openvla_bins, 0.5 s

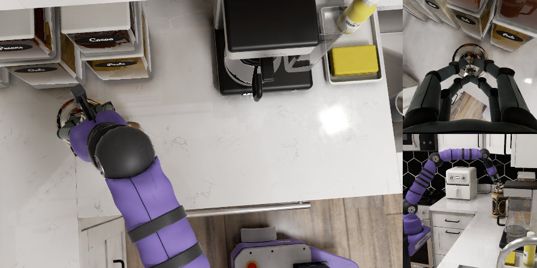R -208 -15 783, -43 -17 89, 81 -51 30, 12, tips 18 -13 146, 18 15 146, -18 5 146, -18 -5 146. Camera 1062, 1 -13 -99

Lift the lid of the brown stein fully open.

141 127 123 121 89 130 0 128 128 128 128 128 128 128 128 128 128 128 128
